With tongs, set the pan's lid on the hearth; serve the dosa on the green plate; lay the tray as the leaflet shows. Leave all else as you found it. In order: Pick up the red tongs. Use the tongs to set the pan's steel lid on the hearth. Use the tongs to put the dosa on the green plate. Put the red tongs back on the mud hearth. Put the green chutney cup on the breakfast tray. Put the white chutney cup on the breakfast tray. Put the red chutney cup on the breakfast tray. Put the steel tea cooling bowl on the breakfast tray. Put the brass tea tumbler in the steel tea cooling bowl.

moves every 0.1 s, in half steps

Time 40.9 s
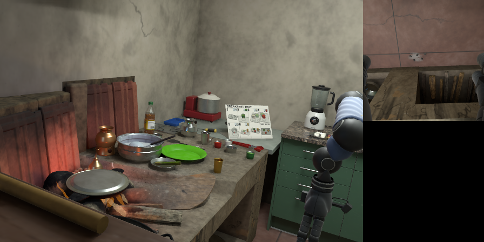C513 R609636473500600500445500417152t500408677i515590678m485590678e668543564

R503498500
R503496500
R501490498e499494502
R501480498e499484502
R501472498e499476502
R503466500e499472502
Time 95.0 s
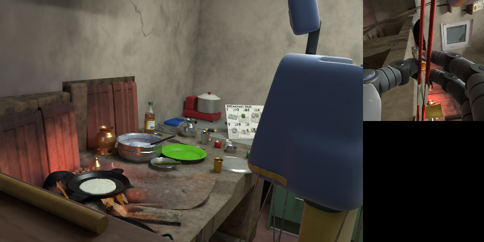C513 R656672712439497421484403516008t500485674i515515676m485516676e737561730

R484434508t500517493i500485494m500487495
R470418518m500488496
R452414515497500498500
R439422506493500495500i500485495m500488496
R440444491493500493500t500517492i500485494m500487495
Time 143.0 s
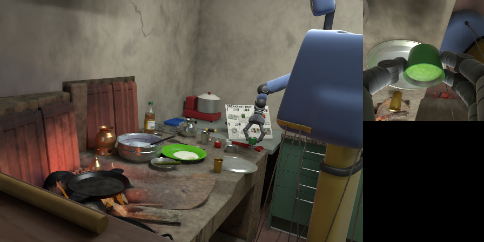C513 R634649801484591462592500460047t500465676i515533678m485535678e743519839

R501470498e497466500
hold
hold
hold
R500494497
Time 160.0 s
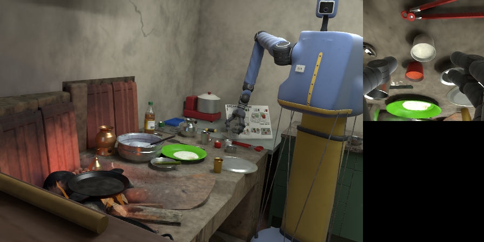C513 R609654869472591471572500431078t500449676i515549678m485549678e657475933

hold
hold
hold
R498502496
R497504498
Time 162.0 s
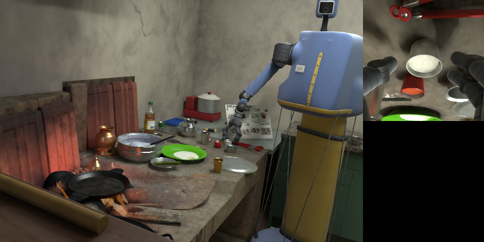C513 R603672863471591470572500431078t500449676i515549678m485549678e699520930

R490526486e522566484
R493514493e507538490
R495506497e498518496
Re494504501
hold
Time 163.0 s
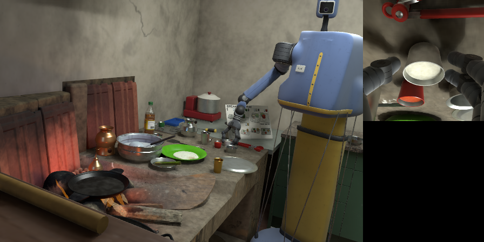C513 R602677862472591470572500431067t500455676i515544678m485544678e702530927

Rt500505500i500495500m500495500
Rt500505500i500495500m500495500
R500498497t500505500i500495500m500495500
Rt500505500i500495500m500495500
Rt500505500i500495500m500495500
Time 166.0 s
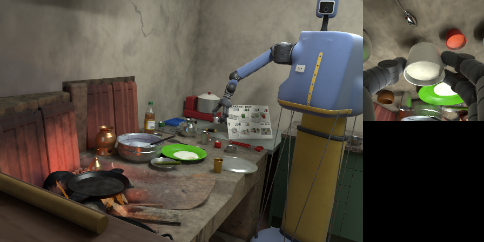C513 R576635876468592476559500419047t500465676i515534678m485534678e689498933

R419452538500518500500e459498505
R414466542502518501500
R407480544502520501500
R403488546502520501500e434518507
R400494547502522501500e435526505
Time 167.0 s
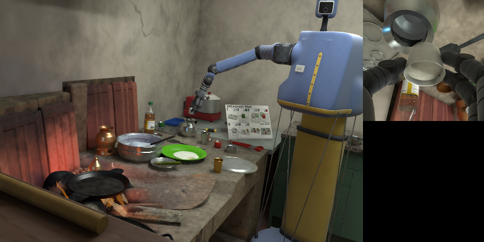C513 R526627903461591489525499403047t500465676i515534678m485534678e657503935

R403498546502522501500e414522490
R403496546502522501500e413522487
R402496548502522501500e408518484
R402496548502522501500e408512481
R402496548503522500500e401514476
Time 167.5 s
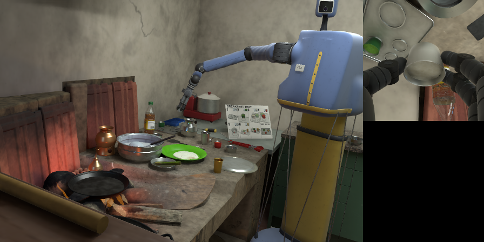C513 R500627917460591497506499400047t500465676i515534678m485534678e635506932

R403494549504524501500
R402494548503524502500
R403496549502522501500
R407504547502520501500e391506456
R413514543503518502500e392508452
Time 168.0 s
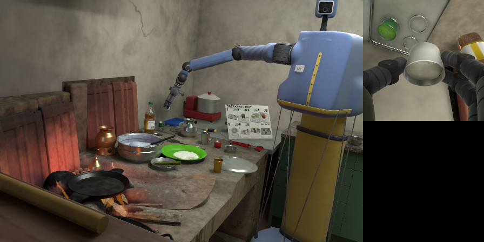C513 R474628930461592505486499401047t500465676i515534678m485534678e610508924

R423532538503516502500e391506446
R433546535503512500500e386504436
R442562532502508501500
R451568527503504502500
R469556519
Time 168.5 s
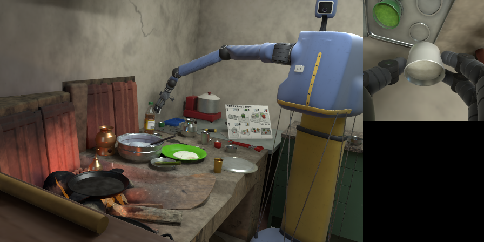C513 R455643940461592509476499403047t500465676i515534678m485534678e583508909

R483538513
R493528510
R494526508
R493526507
R492526504
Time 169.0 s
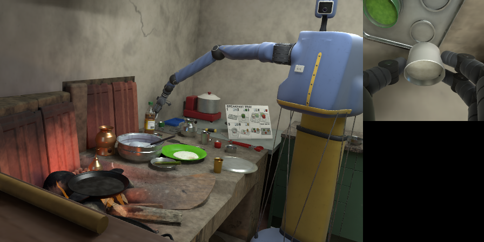C513 R450653943461592509476500403047t500465676i515534678m485534678e570509898

R492526504
R491526506
R495524507
R500512503
hold
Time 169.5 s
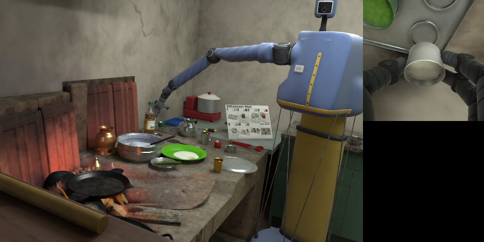C513 R447662945461592509476500403047t500465676i515534678m485534678e561516889

hold
hold
R506508499e476540468
R506530499
R506544495
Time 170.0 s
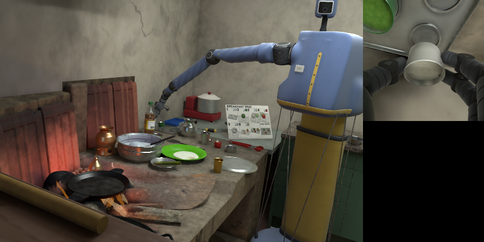C513 R447665945461592510476500403047t500465676i515534678m485534678e559519886

R510540497
R510530497
R508518496
R507508497
R507500497
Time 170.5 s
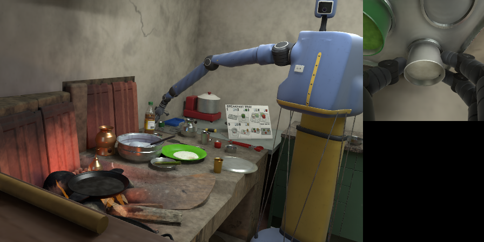C513 R448675945461592510476500403047t500465676i515534678m485534678e558529882

Rt500509498i500492498
R503492495t500504499i500496499m500496499
Rt500499500i500501500m500501500
Rt500498500i500502500m500502500
Rt500498500i500503500m500503500
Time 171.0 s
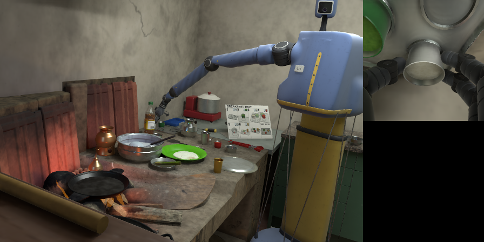C513 R448676945461592510476500403050t500463676i515535678m485536678e558530881

Rt500497500i500504500m500504500
Rt500494500i500506500m500506500
hold
hold
R505490496
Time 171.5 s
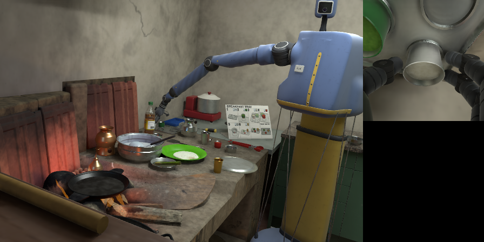C513 R448676945461591510476500403062t500457676i515541678m485541678e558530881

hold
hold
R505488496
R508474496e507506507
R511458495e512482521
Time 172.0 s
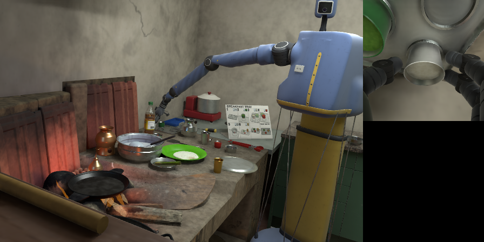C513 R448675945461591510476500403063t500457676i515542678m485542678e559528883

R517440497e518462533
R520432492t500499500i500501500m500501500e526454539
R529426487t500492500i500508500m500508500e540450551
R543424474498500499500e555450561
R554420465498500496500m500506500
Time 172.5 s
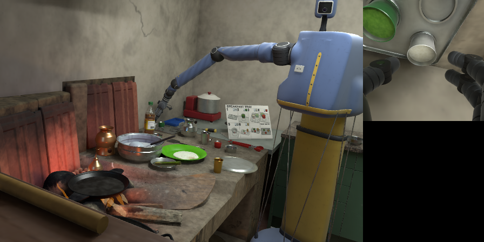C513 R454659942460591510476500403073t500451676i515547678m485547678e572510900

R562416458
R565418453498500496500
R567418455498500496500
R567424452496500495500
R571434450496500495500
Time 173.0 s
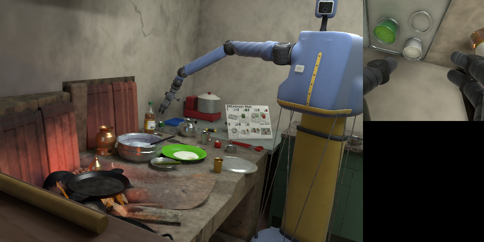C513 R470637930462592510476501403078t500449676i515549678m485549678e596497917

R574446448497500493500
R580458444
R585472440497500493500
R589484438497500493500
R591494435497500493500
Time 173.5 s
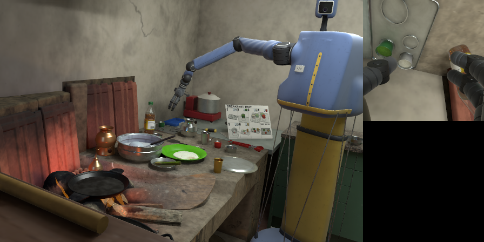C513 R491627915466594509477501403078t500449676i515549678m485549678e613489925

R595500433497500493500e535488513
R595500433496500495500e533492512
R594500434496500495500e530490509
R595502433497500493500e529488508
R595502433497500493500e527490507
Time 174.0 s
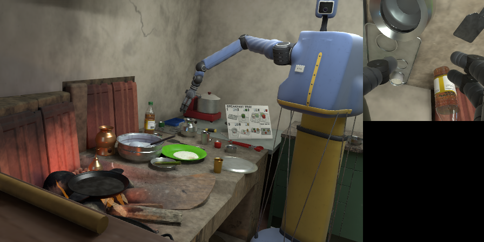C513 R515627897470595508477501403078t500449676i515549678m485549678e624485928

R593500432497500493500e521492505
R593500432497500493500e521490505
R592500433497500493500e515494503
R594500434497500493500e513492502
R592500433497500493500e509492501
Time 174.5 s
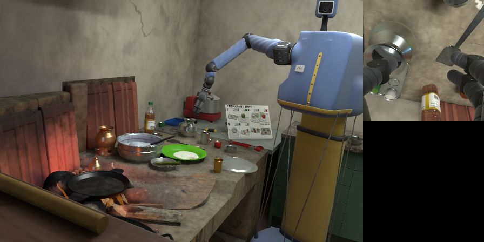C513 R539627880474596507477501403078t500449676i515549678m485549678e632481930

R593500432497500493500e509494501
R592500433e507496500
R591502435497500493500e498498499
R587508437e490502497
R581520438499500494500e478508496
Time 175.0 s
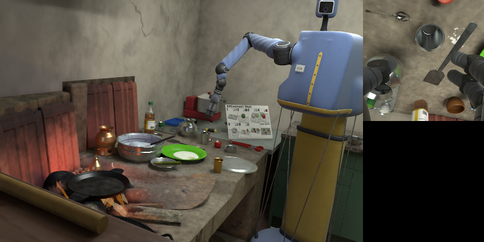C513 R563628862478597506477500403078t500449676i515549678m485549678e633480930

R575536443e467516494
R568550450e461524492
R560566457500500497500e451532489
R555580458
R547580465498500499500
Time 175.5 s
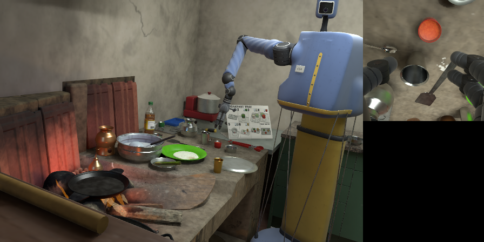C513 R580643849480598506477501403078t500449676i515549678m485549678e619487927

R536564474
R524540483
R513516492
hold
hold
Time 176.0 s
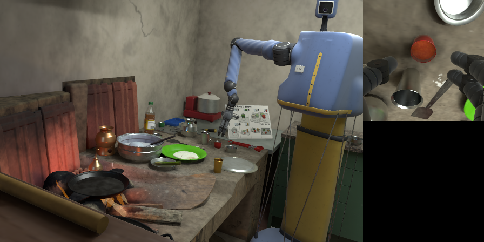C513 R585654846480598505476500403078t500449676i515549678m485549678e609492923

hold
R498516499
R493536500e452506478
R490558500e422512461
R487570501e409524452
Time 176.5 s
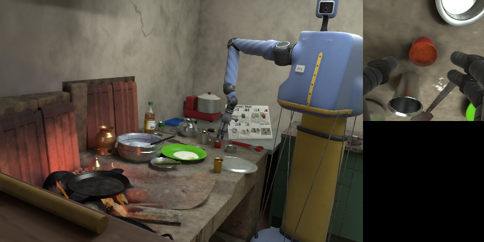C513 R584661846480598505477500403078t500449676i515549678m485549678e600494919

R488568499e423534457
R490556500e444530465
R494542501
R499528502
R502516501
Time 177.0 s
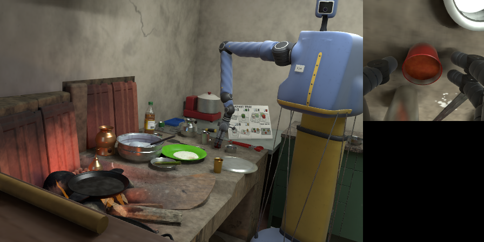C513 R581675846480598505477500403078t500449676i515549678m485549678e586501911

R500508500
hold
hold
Rt500504500i500496500m500496500
Rt500505500i500495500m500495500
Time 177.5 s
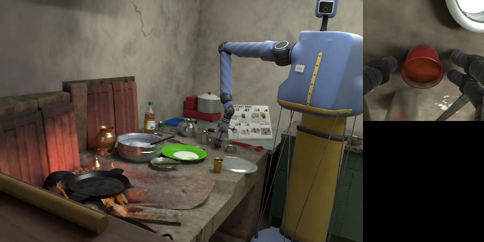C513 R581677846480598505477500403077t500450676i515549678m485549678e584502910

Rt500505500i500495500m500495500
Rt500505500i500495500m500495500
Rt500505500i500495500m500495500
Rt500505500i500495500m500495500
Rt500505500i500495500m500495500
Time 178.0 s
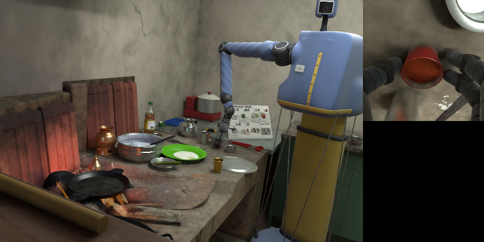C513 R581677846480598505477500403061t500457676i515541678m485541678e584502910

Rt500505500i500495500m500495500
Rt500505500i500495500m500495500
Rt500499500i500495500m500495500
Rt500498500i500495500m500495500
Ri500495500m500499500
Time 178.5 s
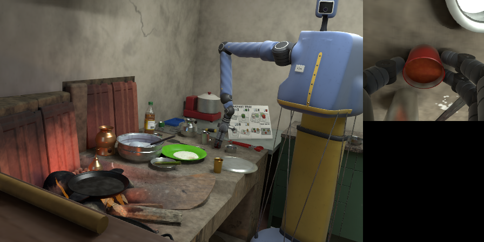C513 R581677846480598505477500403052t500460676i515534678m485535678e585502910

Ri500495500m500501500
Ri500495500
Rt500503500i500499500m500497500
Rt500507499i500497499m500494499
Rt500511498i500494498m500491498
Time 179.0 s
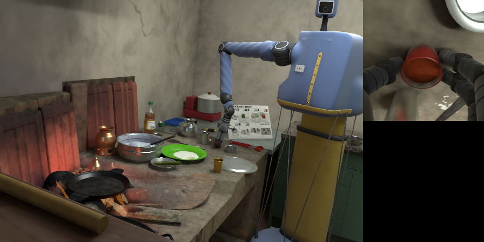C513 R581677846480598505477500403049t500460677i515531678m485533678e585502910

hold
Rt500510498i500492498m500492498
hold
hold
hold
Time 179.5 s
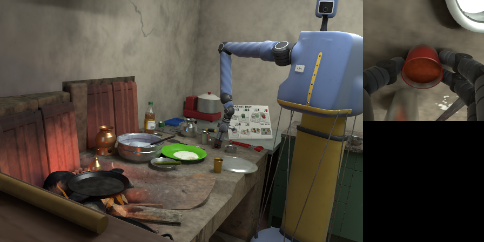C513 R581677846480598505477500403047t500462676i515531678m485532678e584502910

R503496502
hold
R503496500
hold
hold
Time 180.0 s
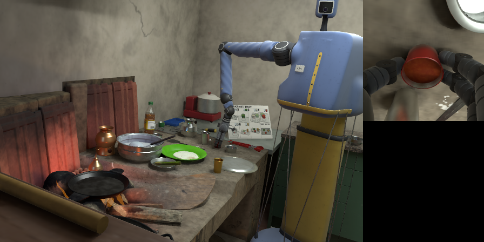C513 R581677847480598505477500403047t500462676i515531678m485532678e585502910

R503480500
R503458500
R503430500
R503408500
R502392501e585438543
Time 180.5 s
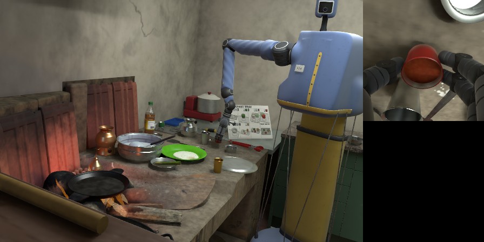C513 R581664846480598505477500403047t500462676i515531678m485532678e594493916

R502386501e587434540
R499388502e588440536
R495392504
R483408513500502500500
R469422522501504498500
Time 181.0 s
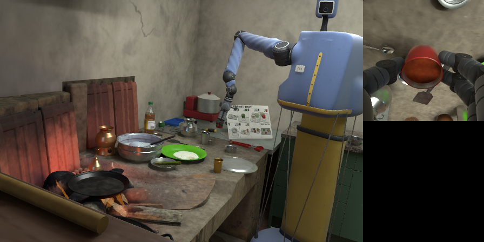C513 R579636848480598504476499403047t500462676i515531678m485532678e616477924

R452444532501506498500e542468510
R437462543502508501500e534482507
R423480556502510501500e521492505
R416490563500510500500e509500501
R410494564500510500500e497502500
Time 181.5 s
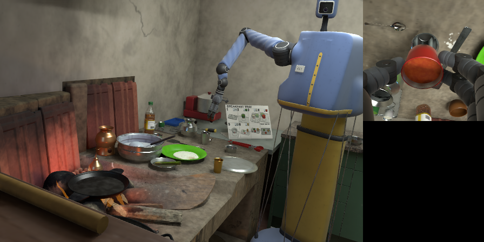C513 R564627859481598506470500405047t500462676i515531678m485532678e624472926

R411498566502510501500e491508499
R409496565502510501500e487512498
R411496566502510501500e482514497
R412496565502510501500e478514496
R412496565502510501500e470518493
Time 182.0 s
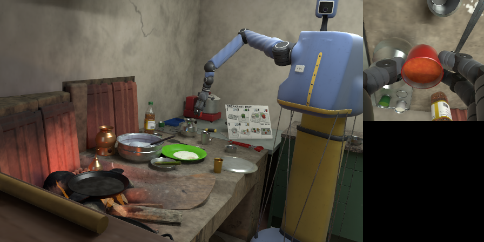C513 R540627878482598508462500408047t500462676i515531678m485532678e621474925

R411496566502510501500e469518492
R409496565500510503500e461524489
R410496564500510503500e459526488
R411494566502510501500e458524487
R413496566502510501500e448530483
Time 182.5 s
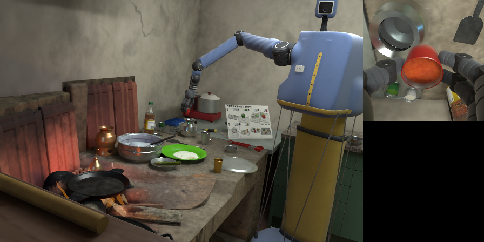C513 R514627898483598509453500412047t500462676i515531678m485532678e612479923

R411496566502510501500e445532480
R409496565503510502500e440536477
R411496566503510502500e441538475
R413496566502510501500
R412496565502510501500
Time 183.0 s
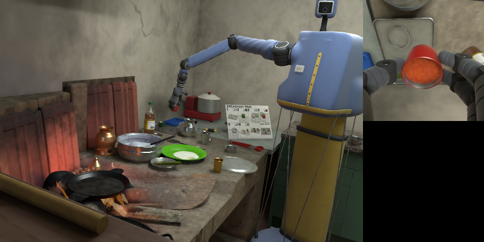C513 R490627916484598511445500417047t500462676i515531678m485532678e599487918

R413498563503510502500
R420504561503510502500
R432520550503508502500
R446538540502506501500
R465560529
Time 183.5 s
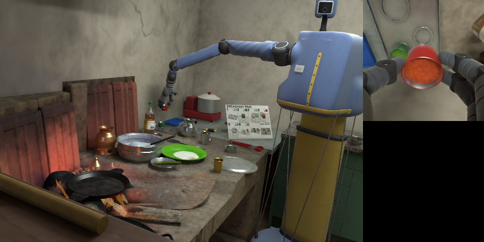C513 R469632931485598512439500421047t500462676i515531678m485532678e581499908

R479576519503502502500
R493594510
R502600501
R506586499
R506562499
